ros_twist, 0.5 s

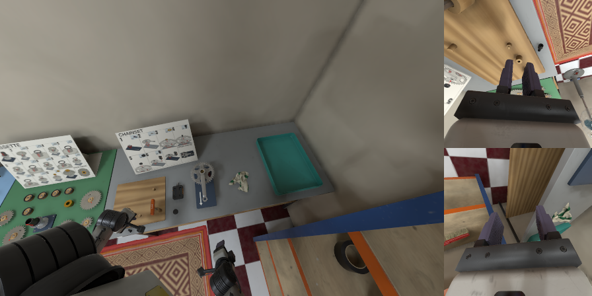R 205 18 90, 41 24 -88, 34 86 39, 60. L 34 477 118, 3 18 -98, -100 -7 -4, 20. Base. Head 35 57. Camera 217 40 949, 44 31 -84, 58 -81 0

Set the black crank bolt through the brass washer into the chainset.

right_twist: {linear: {x: 0.000, y: 0.000, z: 0.000}, angular: {x: 0.00, y: 0.00, z: 0.00}}
right_gripper: {position: 0.060}
left_twist: {linear: {x: -0.091, y: -0.021, z: -0.095}, angular: {x: -0.21, y: 0.03, z: 0.37}}
left_gripper: {position: 0.020}
cmd_vel: {linear: {x: 0.000, y: 0.000}, angular: {z: 0.000}}
head: {pan: 0.00, tilt: 0.00}
